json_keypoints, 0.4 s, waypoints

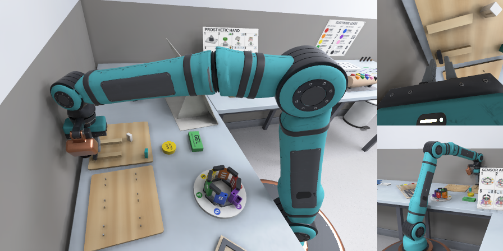R 687 -439 841, 0 0 -100, -98 21 0, 21. Camera 639 74 1353, -40 -65 -65, -89 44 10
{"arm": {"points": [686.5, -439.4, 961.0, 707.0, -443.5, 841.1, 666.9, -434.8, 841.0]}}

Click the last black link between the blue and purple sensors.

{"arm": {"points": [686.3, -439.6, 935.6, 706.7, -443.6, 815.6, 666.7, -434.9, 815.5]}}
